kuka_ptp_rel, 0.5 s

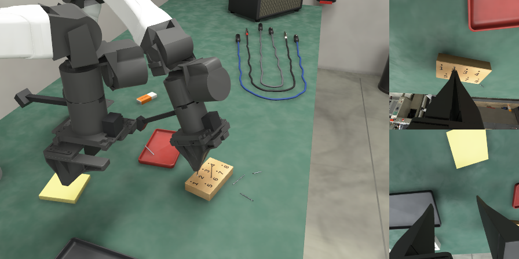R joints 52 32 65 84 92 46, 270 13 114, 2 -3 -100, -10 99 -3, 75. L joints 20 17 104 35 93 7, 433 167 43, 40 -9 -91, 22 98 0, 1. Camera 632 -357 523, -29 77 -57, 93 36 1

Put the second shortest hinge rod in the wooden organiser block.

L: PTP_REL {A1 0.02, A2 -0.32, A3 1.10, A4 -1.15, A5 0.00, A6 -0.22}
L: GRIP(0.0)
